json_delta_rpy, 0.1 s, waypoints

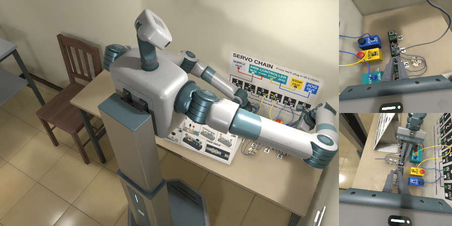R 490 -441 217, -8 52 -85, 99 15 1, 14. L 517 -310 75, 6 -56 -82, -99 -10 -1, 14. Base. Camera -567 -718 1528, 46 47 -75, 65 -76 -8

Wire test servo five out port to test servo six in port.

{"right": {"position": {"x": 20.6, "y": -8.7, "z": -100.0}, "rotation": {"roll": -1.0, "pitch": -0.3, "yaw": -0.2}, "grip": 0.00}, "left": {"position": {"x": 0.3, "y": 0.6, "z": -0.2}, "rotation": {"roll": 0.1, "pitch": 0.0, "yaw": 0.0}, "grip": 0.00}, "base": {"forward": -0.2, "left": -0.2, "turn_left": 0.0}}
